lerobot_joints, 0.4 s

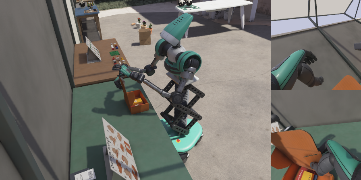R joints 28 18 -11 103 53 -70 44, 554 -72 166, -5 81 -58, 99 -3 -13, 3, tips 15 24 123, 24 42 123, 6 42 122, -10 43 56, -22 42 51. L joints 36 13 -22 108 59 -26 -25, 587 -24 362, 65 -66 -37, -25 27 -93, 58, tips 15 -10 124, 21 -84 125, 4 -83 125, -12 -84 121, -27 -86 110. Torso joints 253. Base. Camera 950 1484 1122, -27 -81 -53, -93 37 -8
{"right_j1.pos": 27.8, "right_j2.pos": 18.4, "right_j3.pos": -10.9, "right_j4.pos": 103.3, "right_j5.pos": 52.7, "right_j6.pos": -69.6, "right_j7.pos": 43.6, "right_grip.pos": 3, "right_thumb_x.pos": 15.1, "right_thumb_y.pos": 24.1, "right_thumb_z.pos": 123.0, "right_index_x.pos": 23.6, "right_index_y.pos": 42.4, "right_index_z.pos": 122.9, "right_middle_x.pos": 5.7, "right_middle_y.pos": 41.7, "right_middle_z.pos": 122.2, "right_ring_x.pos": -10.3, "right_ring_y.pos": 43.1, "right_ring_z.pos": 55.9, "right_little_x.pos": -22.1, "right_little_y.pos": 41.9, "right_little_z.pos": 51.2, "left_j1.pos": 35.7, "left_j2.pos": 13.3, "left_j3.pos": -22.0, "left_j4.pos": 108.0, "left_j5.pos": 58.6, "left_j6.pos": -26.0, "left_j7.pos": -24.9, "left_grip.pos": 61, "left_thumb_x.pos": 15.1, "left_thumb_y.pos": -10.2, "left_thumb_z.pos": 124.1, "left_index_x.pos": 20.5, "left_index_y.pos": -83.5, "left_index_z.pos": 125.2, "left_middle_x.pos": 3.8, "left_middle_y.pos": -83.4, "left_middle_z.pos": 125.4, "left_ring_x.pos": -12.4, "left_ring_y.pos": -84.1, "left_ring_z.pos": 121.5, "left_little_x.pos": -27.1, "left_little_y.pos": -85.6, "left_little_z.pos": 109.6, "t1.pos": 252.6, "forward.pos": 0.0, "left.pos": 0.0, "turn_left.pos": 0.0}

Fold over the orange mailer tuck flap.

{"right_j1.pos": 27.3, "right_j2.pos": 18.2, "right_j3.pos": -11.2, "right_j4.pos": 102.8, "right_j5.pos": 52.3, "right_j6.pos": -69.1, "right_j7.pos": 43.2, "right_grip.pos": 0, "right_thumb_x.pos": 11.1, "right_thumb_y.pos": 55.1, "right_thumb_z.pos": 111.0, "right_index_x.pos": 19.6, "right_index_y.pos": 35.4, "right_index_z.pos": 118.9, "right_middle_x.pos": 3.7, "right_middle_y.pos": 31.4, "right_middle_z.pos": 116.1, "right_ring_x.pos": -10.6, "right_ring_y.pos": 42.5, "right_ring_z.pos": 55.8, "right_little_x.pos": -21.4, "right_little_y.pos": 41.1, "right_little_z.pos": 51.6, "left_j1.pos": 36.2, "left_j2.pos": 12.1, "left_j3.pos": -23.4, "left_j4.pos": 107.4, "left_j5.pos": 55.5, "left_j6.pos": -25.5, "left_j7.pos": -22.9, "left_grip.pos": 61, "left_thumb_x.pos": 15.0, "left_thumb_y.pos": -10.1, "left_thumb_z.pos": 124.1, "left_index_x.pos": 20.5, "left_index_y.pos": -84.1, "left_index_z.pos": 124.9, "left_middle_x.pos": 3.9, "left_middle_y.pos": -83.4, "left_middle_z.pos": 125.4, "left_ring_x.pos": -12.6, "left_ring_y.pos": -83.5, "left_ring_z.pos": 121.6, "left_little_x.pos": -27.0, "left_little_y.pos": -85.6, "left_little_z.pos": 109.6, "t1.pos": 251.7, "forward.pos": 0.0, "left.pos": 0.0, "turn_left.pos": 0.0}
